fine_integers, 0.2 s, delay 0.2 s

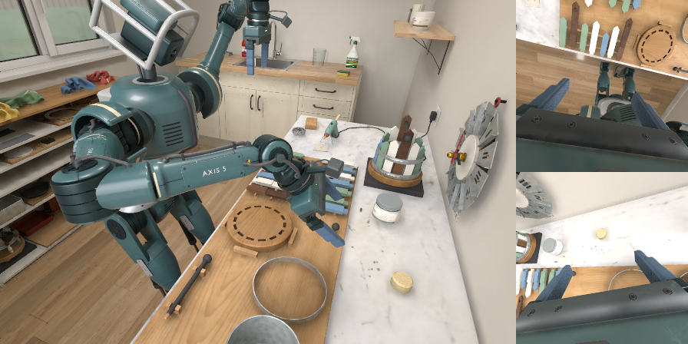R 625 -204 1104, 62 29 -73, 20 -96 -21, 110. L 287 205 1295, 0 0 -100, 0 -100 0, 110. Base. Camera 637 -705 1501, -30 80 -53, 93 36 2
62526,-20442,110353,-26919,-1626,-9968,11000,28664,20536,129455,31413,3,-4,11000,0,0,0

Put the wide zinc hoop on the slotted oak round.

57710,-26593,104742,-29237,3407,-5066,11000,28671,20523,129442,31417,3,-5,11000,-6,3,0
